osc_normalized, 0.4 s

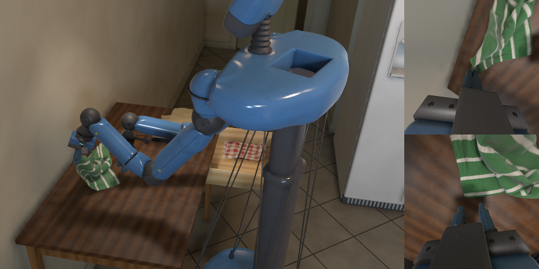R 551 172 879, 10 19 -98, 93 -38 3, 34. L 621 351 991, 35 14 -93, -73 -57 -36, 2. Base. Camera -596 1252 2041, 47 -70 -54, -82 -58 3

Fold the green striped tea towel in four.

[0.033, 0.095, -0.051, 0.003, 0.042, 0.086, 0.28, 0.000, 0.000, 0.000, 0.000, 0.000, 0.000, 0.97, 0.000, 0.000, 0.000]
